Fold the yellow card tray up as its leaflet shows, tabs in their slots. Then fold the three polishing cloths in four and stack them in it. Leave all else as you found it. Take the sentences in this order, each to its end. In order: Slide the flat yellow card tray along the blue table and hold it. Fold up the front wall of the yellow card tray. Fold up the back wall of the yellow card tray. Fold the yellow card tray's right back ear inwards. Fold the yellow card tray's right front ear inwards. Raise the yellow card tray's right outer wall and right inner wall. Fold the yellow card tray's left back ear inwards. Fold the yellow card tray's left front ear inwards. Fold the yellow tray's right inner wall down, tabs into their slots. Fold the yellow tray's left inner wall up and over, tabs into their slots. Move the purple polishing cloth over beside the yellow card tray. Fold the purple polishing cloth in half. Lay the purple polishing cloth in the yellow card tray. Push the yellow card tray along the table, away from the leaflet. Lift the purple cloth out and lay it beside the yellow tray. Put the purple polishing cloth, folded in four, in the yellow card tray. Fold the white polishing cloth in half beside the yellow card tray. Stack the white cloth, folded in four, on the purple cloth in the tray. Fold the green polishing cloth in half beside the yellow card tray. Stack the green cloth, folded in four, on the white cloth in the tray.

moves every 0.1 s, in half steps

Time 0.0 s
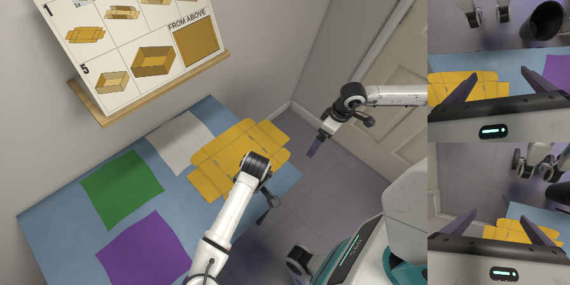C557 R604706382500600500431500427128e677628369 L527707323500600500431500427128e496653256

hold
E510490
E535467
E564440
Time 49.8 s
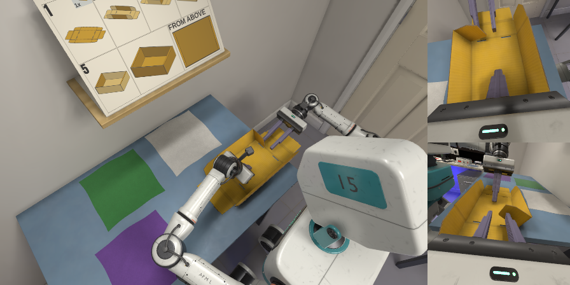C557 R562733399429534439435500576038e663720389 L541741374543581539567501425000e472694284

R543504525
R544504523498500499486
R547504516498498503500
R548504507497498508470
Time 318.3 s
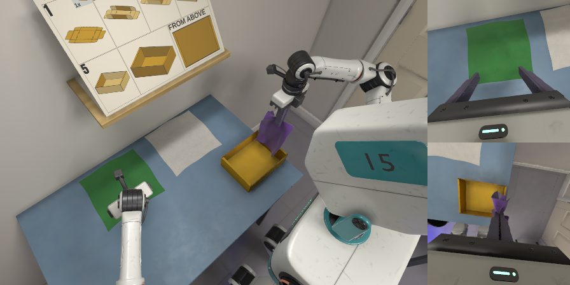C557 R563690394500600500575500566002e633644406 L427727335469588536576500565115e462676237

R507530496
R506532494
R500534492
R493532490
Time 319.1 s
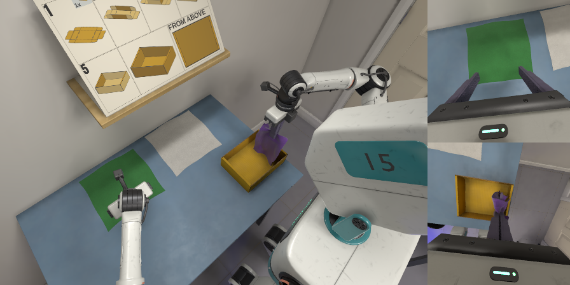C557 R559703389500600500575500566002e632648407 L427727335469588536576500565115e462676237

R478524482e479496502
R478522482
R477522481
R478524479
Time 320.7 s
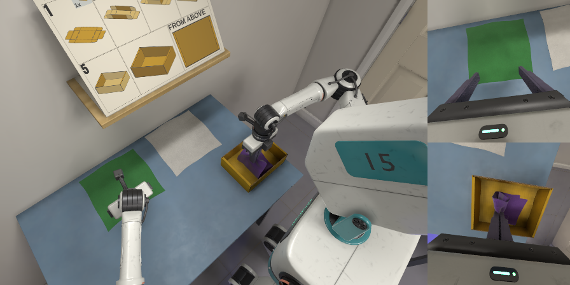C557 R543724374500600499575501566002e610653408 L427727335469588536576500565115e462676237

R496510496
hold
hold
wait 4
R499506499
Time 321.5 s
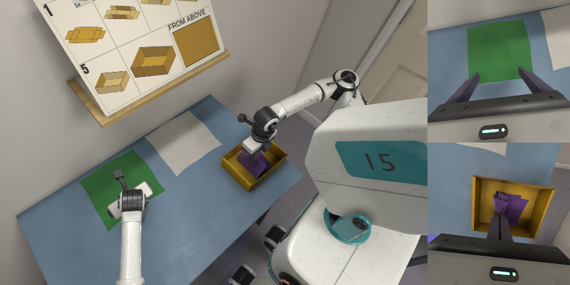C557 R542725374500600499575501566002e610653408 L427727335469588536576500565115e462676237

R496514496
R494520494501502499500e486500497
R494522494
R494524494501502501500
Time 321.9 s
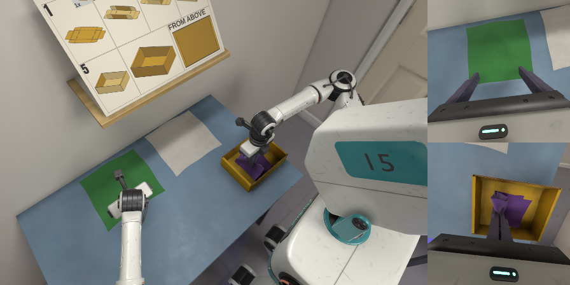C557 R541730373500600500576500565002e607654407 L427727335469588536576500565115e462676237

R496528496500504500500
R499528499
R500528500501502499500
R503526503
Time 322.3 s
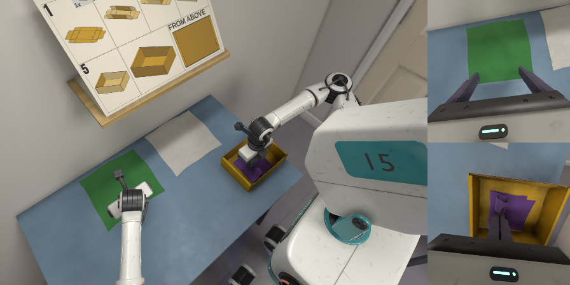C557 R541736372501600501578499563002e605657407 L427727335469588536576500565115e462676237

R503524503501502501500
R503520503500502500500
R503516503
R501510501
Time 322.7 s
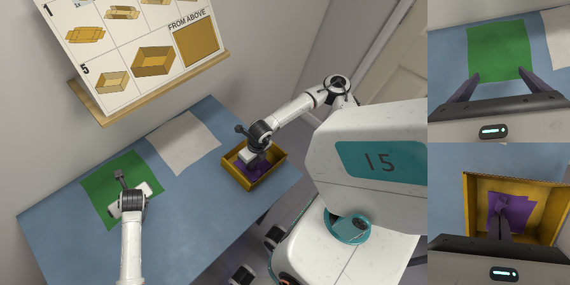C557 R541740373501600501578499562002e605659408 L427727335469588536576500565115e462676237

hold
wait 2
R500502500
R500504500
hold
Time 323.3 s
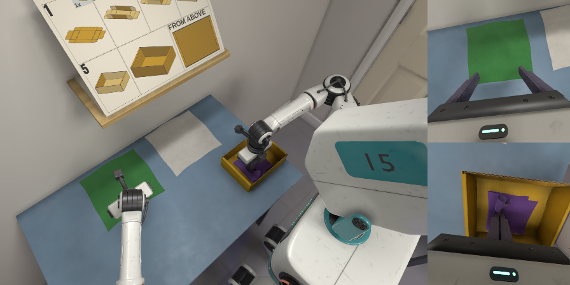C557 R541740373501600501578499562002e605659408 L427727335469588536576500565115e462676237

R501504501
R500504500
R500504500
R500504500
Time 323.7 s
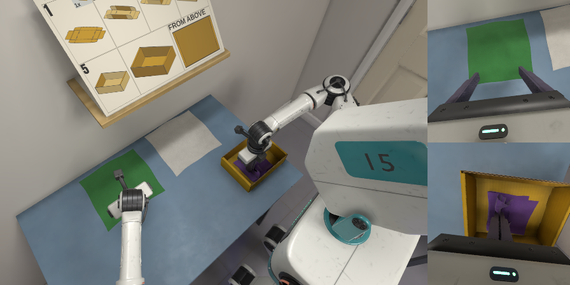C557 R541741373501600501578498562002e605660408 L427727335469588536576500565115e462676237

hold
R500502500
R499504501
hold
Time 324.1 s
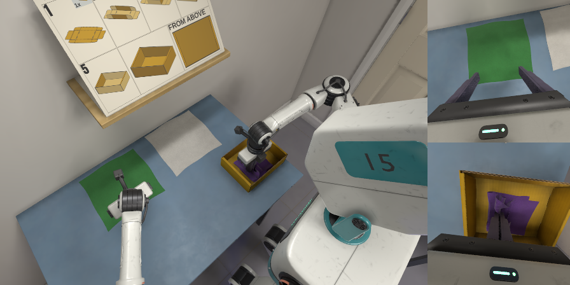C557 R541742373501600501578499562002e605660408 L427727335469588536576500565115e462676237

R500502500
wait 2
R503502503500500500510
R506502506500500500514
R507502507
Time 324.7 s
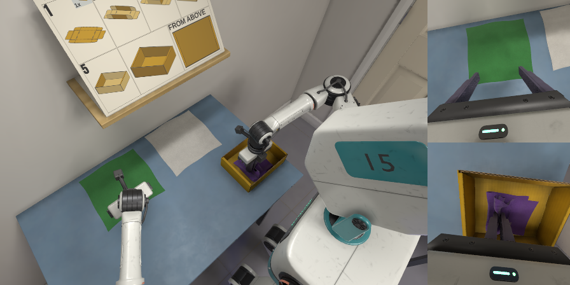C557 R542742374501600501578499562016e606660408 L427727335469588536576500565115e462676237

R507500507500500500516
R509500506
R509500506500500500508
R507500507
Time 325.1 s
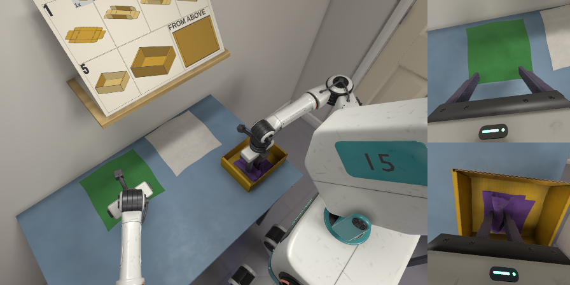C557 R544742375501600501578499562032e608660408 L427727335469588536576500565115e462676237

R506500506500500500504
R504500504
R503500503
hold
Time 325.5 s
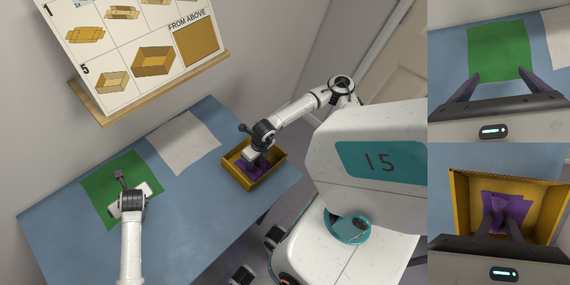C557 R545742376501600501578499562036e610660409 L427727335469588536576500565115e462676237

R501500501
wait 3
R500502500
R500504500499500501500
R500504500
R500504500500500500508
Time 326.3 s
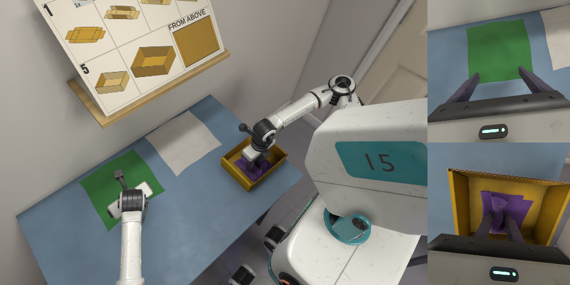C557 R545742376500600500578500562036e611660409 L427727335469588536576500565115e462676237

R503504503
R507502504500500500516
R509502506
R507504504500500500508
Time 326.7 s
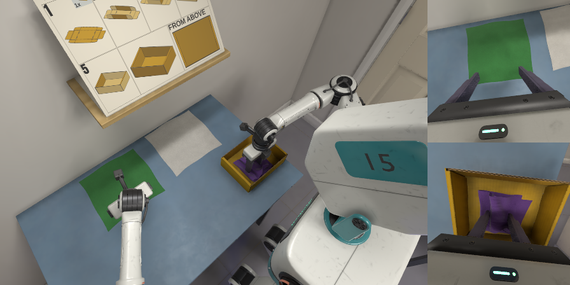C557 R546742377500600500578500562052e612660409 L427727335469588536576500565115e462676237

R509504506
R509502506501500499508
R510502507
R507504507500500500506
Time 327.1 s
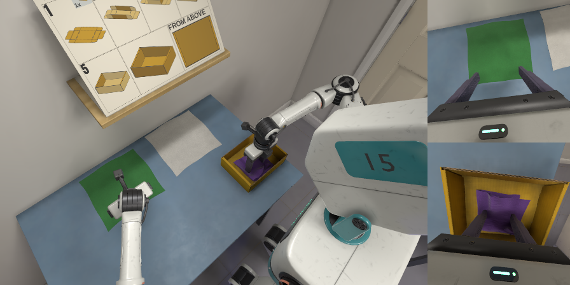C557 R547742378500600501578499562068e614660409 L427727335469588536576500565115e462676237

R507504507
R507502504
hold
hold
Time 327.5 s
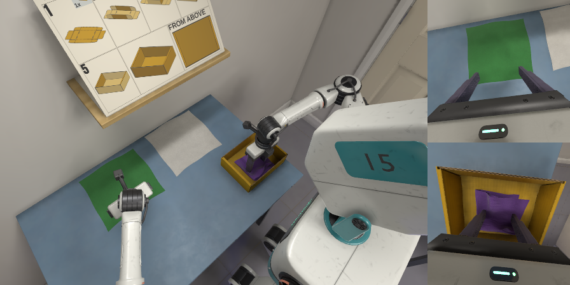C557 R549742379500600501578500562073e616661409 L427727335469588536576500565115e462676237

hold
R500494500
R500484500
R500472500
R500464500
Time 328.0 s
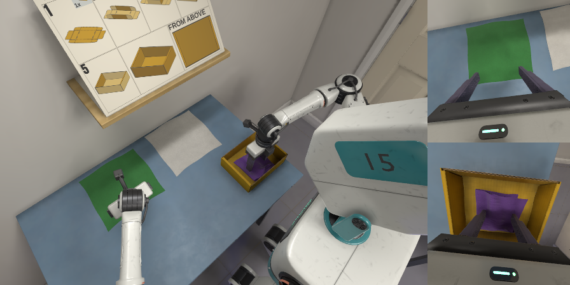C557 R549738379500600501578500562073e616659409 L427727335469588536576500565115e462676237

R500460500
R500456500
R500454500
R499456501
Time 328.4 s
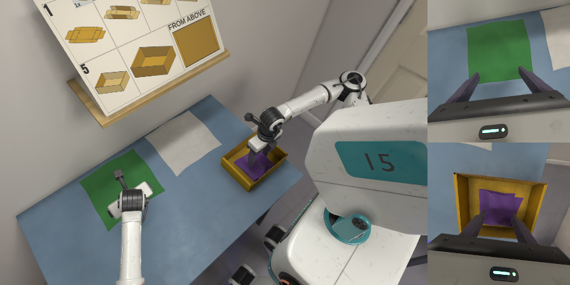C557 R549729379500600501578500562073e617655409 L427727335469588536576500565115e462676237

R499460501e499474496
R500464500
R500472500
R500480500
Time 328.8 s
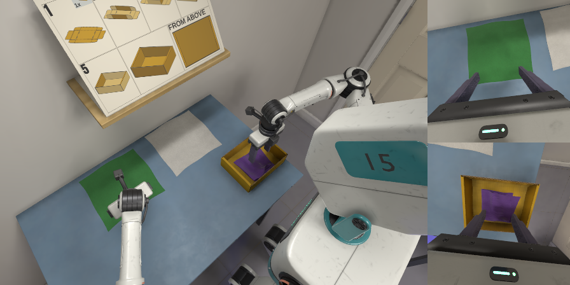C557 R549721379500600501578500562073e618651408 L427727335469588536576500565115e462676237

hold
R500498500
hold
R500500500
R499502499500500500492
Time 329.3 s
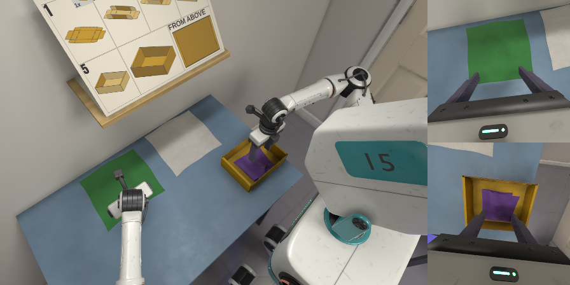C557 R549720379500600501578500562073e617651408 L427727335469588536576500565115e462676237

R494506497
R489512495500498497500
R484516493
R481520493500498500492
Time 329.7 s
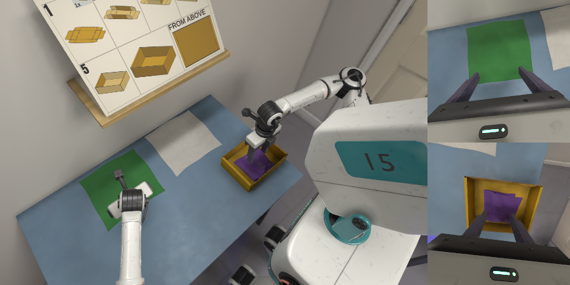C557 R546723378501600501578499563058e614651408 L427727335469588536576500565115e462676237

R479522490501498501500
R477524489501496499492
R477526489
R477526489500498500496
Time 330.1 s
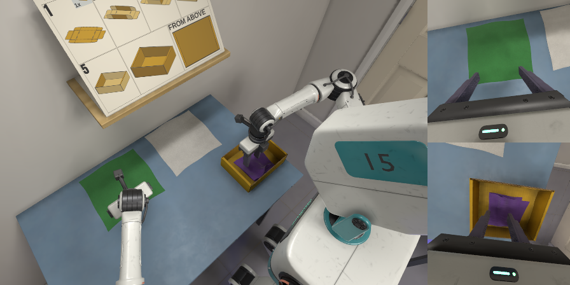C557 R541728375502600501576498565045e607653407 L427727335469588536576500565115e462676237

R481528490500498500500
R484530493
R489530495500498500500
R494532497
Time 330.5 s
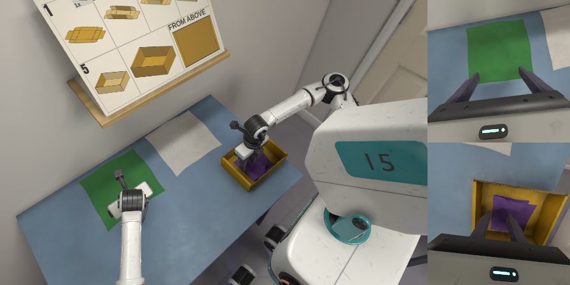C557 R538735374503600501575497566046e602656407 L427727335469588536576500565115e462676237

R497530500
R499528499
R500524500
R500518500
